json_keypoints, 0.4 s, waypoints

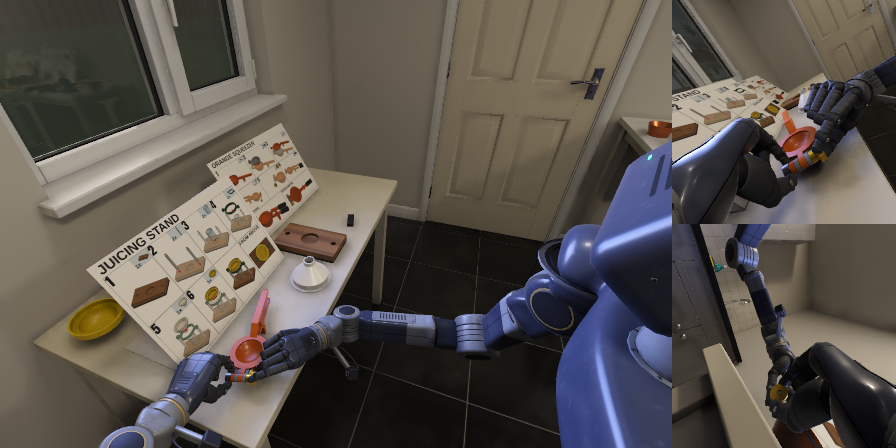R 526 84 42, 54 78 -30, -30 51 80, 9, tips 16 30 124, 15 63 125, 7 45 63, -10 42 56, -22 42 51. L 573 118 46, 12 -50 -86, -44 75 -50, 5, tips 15 -32 124, 16 -59 125, 7 -45 63, -10 -43 56, -22 -42 51. Base. Camera 162 287 671, 49 -66 -57, -81 -58 -3
{"right": {"points": [461.0, -10.1, 78.2, 530.5, 76.5, 30.4, 521.8, 91.6, 53.9], "thumb": [15.6, 29.8, 124.1], "index": [15.5, 63.3, 125.0], "middle": [6.8, 44.9, 62.6], "ring": [-10.1, 42.4, 55.8], "little": [-21.8, 41.6, 51.1]}, "left": {"points": [557.9, 178.2, 148.5, 567.3, 127.5, 39.4, 578.0, 109.0, 51.7], "thumb": [15.2, -32.3, 123.5], "index": [15.8, -58.6, 125.1], "middle": [6.6, -45.3, 62.6], "ring": [-9.9, -42.7, 55.8], "little": [-21.9, -41.8, 50.5]}, "base": [0.0, 0.0, 0.000]}

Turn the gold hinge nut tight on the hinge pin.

{"right": {"points": [461.1, -9.8, 78.1, 531.9, 74.5, 26.6, 520.7, 93.9, 56.9], "thumb": [15.2, 23.2, 124.0], "index": [15.3, 69.9, 125.1], "middle": [6.8, 43.6, 64.6], "ring": [-10.0, 40.9, 58.1], "little": [-21.2, 41.0, 51.2]}, "left": {"points": [557.8, 178.2, 148.5, 568.1, 125.7, 40.6, 576.8, 110.7, 50.6], "thumb": [17.8, -60.2, 111.6], "index": [21.7, -29.0, 110.2], "ring": [-10.0, -42.9, 55.8], "little": [-21.5, -41.8, 50.4]}}
